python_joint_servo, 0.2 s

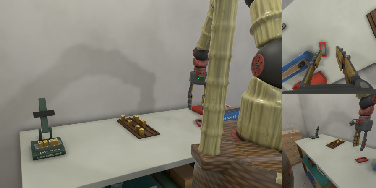R joints 5 33 28 77 1 42 5, 672 -58 913, -1 1 -100, 19 98 1, 52. Torso joints 283. Camera -480 420 1281, 96 -15 -25, -14 -99 3
arm.servo_j([0.095, 0.568, 0.495, 1.351, 0.013, 0.733, 0.091])
arm.gripper.move(0.052)
torso.move(0.283)

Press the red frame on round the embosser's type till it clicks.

arm.servo_j([0.136, 0.635, 0.493, 1.298, 0.006, 0.714, 0.028])
